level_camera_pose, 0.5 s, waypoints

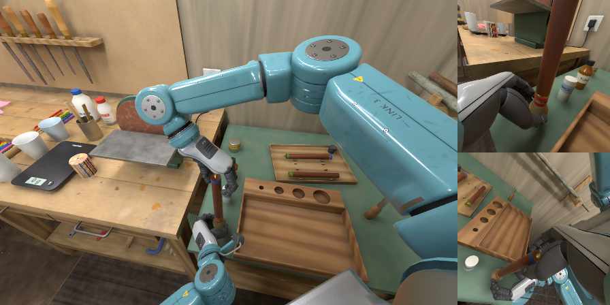R -28 366 271, 0 100 0, 88 0 -47, 36, tips 15 21 125, 21 72 126, 4 72 125. L -36 572 269, 39 67 64, 86 0 -52, 33, tips 15 -20 124, 21 -68 126, 4 -69 125. Base. Head -22 44. Camera 600, 0 69 72, 100 0 0
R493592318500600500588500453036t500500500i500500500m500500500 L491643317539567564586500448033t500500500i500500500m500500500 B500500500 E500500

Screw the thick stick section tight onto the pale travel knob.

R493591318500600500587500451015t500511500i500488500m500490500 L491644317538567564586500448018t501470491i499520494m501511496
